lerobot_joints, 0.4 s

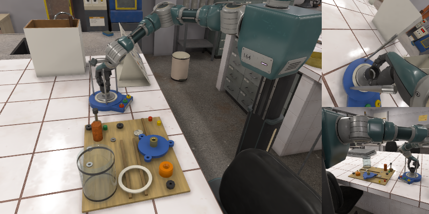R joints 75 70 -97 90 47 -78 108, 517 -491 101, 0 0 -100, 25 -97 0, 42, tips 15 17 124, 24 73 126, 6 75 125, -10 42 56, -22 42 51. Torso joints 811. Base. Camera 785 510 644, -43 -72 -55, -87 49 4
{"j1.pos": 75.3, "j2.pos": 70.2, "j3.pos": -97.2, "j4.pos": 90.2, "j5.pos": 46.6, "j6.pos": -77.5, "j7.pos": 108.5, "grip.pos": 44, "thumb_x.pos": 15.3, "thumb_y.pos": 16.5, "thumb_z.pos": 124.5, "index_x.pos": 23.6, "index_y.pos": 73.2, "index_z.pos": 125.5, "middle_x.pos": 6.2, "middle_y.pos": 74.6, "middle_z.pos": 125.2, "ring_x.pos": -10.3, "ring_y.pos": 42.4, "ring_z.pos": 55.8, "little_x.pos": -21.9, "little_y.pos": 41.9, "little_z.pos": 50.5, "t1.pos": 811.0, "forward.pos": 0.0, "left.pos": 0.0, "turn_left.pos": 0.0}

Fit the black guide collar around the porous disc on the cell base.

{"j1.pos": 75.1, "j2.pos": 70.0, "j3.pos": -97.6, "j4.pos": 90.0, "j5.pos": 46.4, "j6.pos": -77.0, "j7.pos": 108.9, "grip.pos": 29, "thumb_x.pos": 16.1, "thumb_y.pos": 30.2, "thumb_z.pos": 122.5, "index_x.pos": 22.8, "index_y.pos": 66.9, "index_z.pos": 124.5, "middle_x.pos": 6.1, "middle_y.pos": 67.1, "middle_z.pos": 123.3, "ring_x.pos": -10.5, "ring_y.pos": 42.6, "ring_z.pos": 55.7, "little_x.pos": -21.2, "little_y.pos": 41.0, "little_z.pos": 50.9, "t1.pos": 810.5, "forward.pos": 0.0, "left.pos": 0.0, "turn_left.pos": 0.0}
